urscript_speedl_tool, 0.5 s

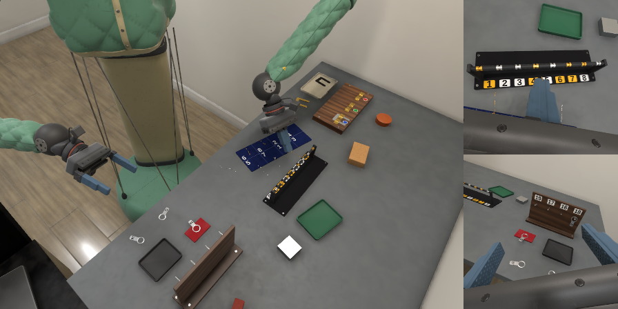R -286 668 459, 87 26 -41, -28 -42 -86, 110. L 194 748 638, 37 74 -56, -83 0 -55, 0. Camera 853, 1 78 63, 100 -2 0

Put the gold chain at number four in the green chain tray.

speedl(in_tool([-0.001, 0.001, 0.001, 0.00, 0.00, 0.00]), a=5) # right
rq_move(0) # right
speedl(in_tool([0.056, -0.011, -0.008, -0.01, 0.00, 0.01]), a=5) # left
rq_move(255) # left
